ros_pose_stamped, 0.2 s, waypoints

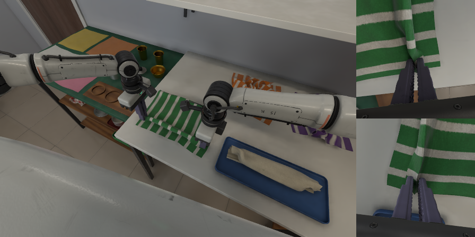R 412 7 805, 0 0 -100, 99 -16 0, 10. L 457 285 805, 0 0 -100, -99 15 0, 7. Base. Head 18 55. Camera 138 22 1334, 55 18 -82, 31 -95 0
right_pose: {position: {x: 0.4125, y: 0.0072, z: 0.8050}, orientation: {x: 0.760, y: 0.650, z: 0.001, w: 0.002}}
right_gripper: {position: 0.0104}
left_pose: {position: {x: 0.4575, y: 0.2853, z: 0.8050}, orientation: {x: -0.652, y: 0.758, z: 0.001, w: 0.000}}
left_gripper: {position: 0.0071}
base: {forward: 0.0000, left: 0.0000, turn_left: 0.000}
head: {pan: 0.316, tilt: 0.958}

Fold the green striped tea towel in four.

right_pose: {position: {x: 0.4085, y: 0.0075, z: 0.8040}, orientation: {x: 0.760, y: 0.650, z: -0.001, w: 0.001}}
right_gripper: {position: 0.0163}
left_pose: {position: {x: 0.4539, y: 0.2864, z: 0.8040}, orientation: {x: -0.652, y: 0.758, z: 0.001, w: 0.000}}
left_gripper: {position: 0.0192}
base: {forward: 0.0001, left: 0.0000, turn_left: 0.000}
head: {pan: 0.315, tilt: 0.959}
